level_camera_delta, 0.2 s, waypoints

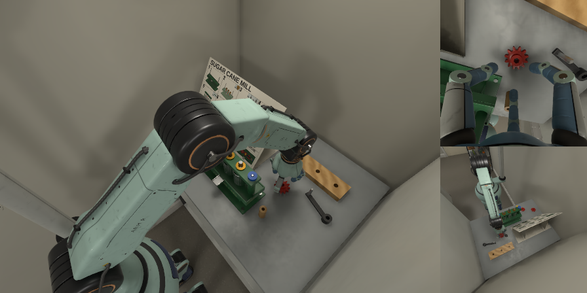R 169 738 366, -1 100 0, 49 0 -87, 62, tips 0 -39 147, 34 20 147, -34 20 147. Base. Camera 1659, -6 82 58, 100 7 0

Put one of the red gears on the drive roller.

R504526504500500499499t500500500i500500500m500500500 B501500500
